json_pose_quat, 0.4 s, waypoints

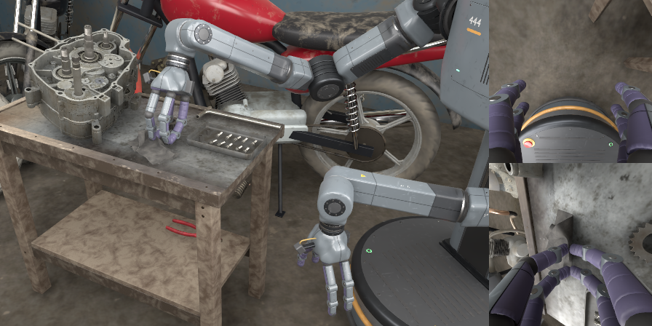R 784 -326 686, 34 33 -88, -62 -63 -47, 0, tips 22 -9 177, 22 7 175, -22 5 176, -22 -7 175. L 452 5 375, 0 0 -100, 0 -100 0, 151, tips 22 88 176, 22 -88 176, -22 -88 176, -22 88 176. Camera 943 741 1248, -29 -80 -52, -94 33 2
{"right": {"position": [0.784, -0.326, 0.686], "rotation": [0.225, -0.896, 0.370, -0.095], "gripper": 0.000, "thumb": [0.022, -0.009, 0.177], "index": [0.022, 0.007, 0.175], "middle": [-0.022, 0.005, 0.176], "ring": [-0.022, -0.007, 0.175]}, "left": {"position": [0.452, 0.005, 0.375], "rotation": [0.000, -1.000, 0.000, 0.000], "gripper": 0.151, "thumb": [0.022, 0.088, 0.176], "index": [0.022, -0.088, 0.176], "middle": [-0.022, -0.088, 0.176], "ring": [-0.022, 0.088, 0.176]}}

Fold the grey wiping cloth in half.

{"right": {"position": [0.785, -0.326, 0.686], "thumb": [0.022, 0.016, 0.163], "index": [0.022, -0.025, 0.156], "middle": [-0.022, -0.026, 0.156], "ring": [-0.022, 0.024, 0.157]}}
